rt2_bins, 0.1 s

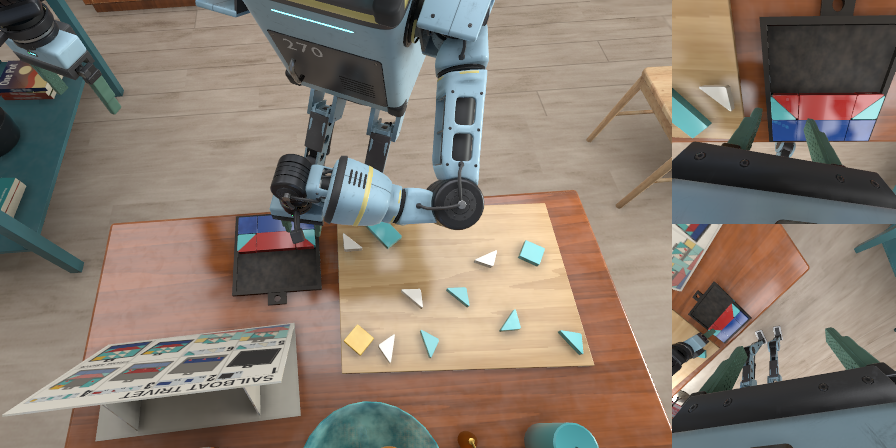R 461 -294 408, 0 0 -100, 0 -100 0, 110. L 410 71 81, 1 1 -100, 25 -97 -1, 59. Camera 748 328 918, -40 -20 -89, -41 91 -2

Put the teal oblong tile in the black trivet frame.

0 128 128 128 128 128 128 0 120 141 128 128 128 143 117
